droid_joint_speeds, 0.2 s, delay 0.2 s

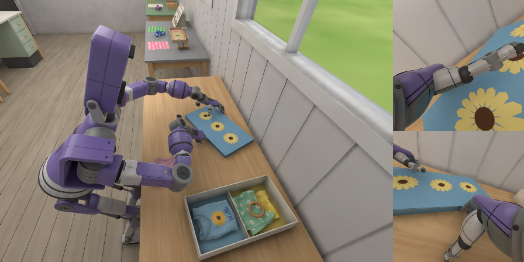R joints 98 10 -83 101 26 -88 103, 519 120 17, 7 28 -96, 98 -18 2, 72, tips 15 -12 123, 16 106 124, 6 44 74, -10 40 66. L joints 100 54 -78 67 73 -30 11, 701 356 7, 22 -5 -97, -97 11 -22, 88, tips 122 -4 33, 24 -108 123, 4 -106 125, -12 -106 122. Torso joints 338. Base. Camera 331 -621 841, 17 69 -70, 98 -20 4

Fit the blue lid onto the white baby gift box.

[-0.04, 0.12, 0.04, 0.15, -0.04, -0.13, 0.10, 0.24, 0.000, 0.000, 0.000, 0.000, 0.000, 0.000, 0.000, 0.000, 0.000, 0.000, 0.000, 0.000, -0.10, 0.32, 0.04, 0.41, 0.16, -0.04, -0.11, 0.11, 0.000, 0.000, 0.000, -0.025, 0.044, 0.013, 0.000, 0.000, 0.000, 0.000, 0.000, 0.000, 0.000, 0.000, 0.000, 0.00]
